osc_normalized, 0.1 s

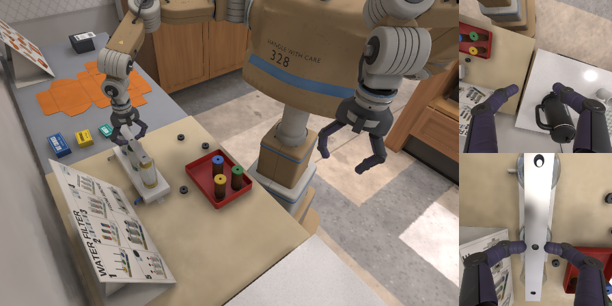R 447 -423 165, 0 0 -100, -95 32 0, 24, tips 0 -21 130, 0 20 130. L 406 237 463, 0 0 -100, -1 100 0, 54, tips 0 35 146, 0 -35 147. Base. Camera 871 255 888, -58 -37 -72, -56 82 4

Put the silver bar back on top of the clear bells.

[0.000, 0.000, -0.024, 0.000, 0.000, 0.000, 0.85, 0.000, 0.000, 0.000, 0.000, 0.000, 0.000, 0.000, 0.000, 0.000, 0.000, 0.000, 0.000, 0.15, 0.000, 0.000, 0.000, 0.000, 0.000, 0.000, 0.000, 0.000, 0.000]
